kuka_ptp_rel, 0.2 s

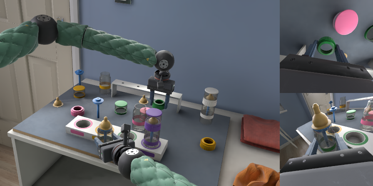R joints 87 56 -108 135 -16 -7 -89, 573 -1 74, 26 94 -22, 96 -27 0, 54. L joints 102 22 -110 76 -76 78 74, 927 63 63, 0 1 -100, -40 91 1, 57. Torso joints 488. Base. Camera 63 -633 675, 65 61 -45, 71 -70 6

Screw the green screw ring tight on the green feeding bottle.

R: PTP_REL {A1 -0.20, A2 -0.02, A3 0.06, A4 -0.06, A5 -0.10, A6 0.01, A7 -0.04}
R: GRIP(49.4)
L: PTP_REL {A1 2.63, A2 0.97, A3 0.58, A4 2.61, A5 1.80, A6 1.60, A7 0.81}
L: GRIP(50.9)
SET_torso({t1 1.2})
